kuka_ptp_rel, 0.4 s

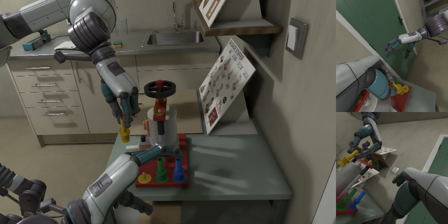R joints 91 74 -74 100 30 17 44, 817 -343 1013, 66 46 -59, 42 42 80, 119, tips 21 -14 152, 30 130 154, 6 130 154. L joints 138 21 -103 103 76 -54 53, 713 -163 1061, 2 0 -100, -78 62 -1, 0, tips 23 -42 153, 25 -69 155, 8 -56 79. Torso joints 407. Base. Camera 875 -734 1419, -6 86 -51, 100 4 -6

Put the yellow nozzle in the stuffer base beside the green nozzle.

R: PTP_REL {A1 -0.09, A2 0.07, A3 0.07, A4 0.07, A5 0.08, A6 0.03, A7 -0.09}
L: PTP_REL {A1 -5.62, A2 -4.11, A3 -2.20, A4 -6.59, A5 -4.32, A6 3.91, A7 -1.02}
L: SET_thumb({thumb_x 0.8, thumb_y -2.6, thumb_z -1.0})
L: SET_index({index_x 1.1, index_y 1.9, index_z -1.2})
